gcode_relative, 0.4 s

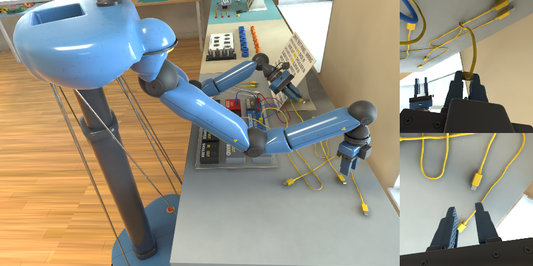R 586 -518 105, 7 -1 -100, 98 19 6, 30. L 676 -151 168, 38 -71 -59, 92 21 34, 15. Base. Camera -96 -950 807, 29 75 -60, 90 -42 -9

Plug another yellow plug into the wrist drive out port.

T1 G91 G1 X9.7 Y15.0 Z-9.0 A-4.9 B10.1 C27.1 S29.8
T2 G91 G1 X0.0 Y0.0 Z0.0 A0.0 B0.0 C0.0 S0.0
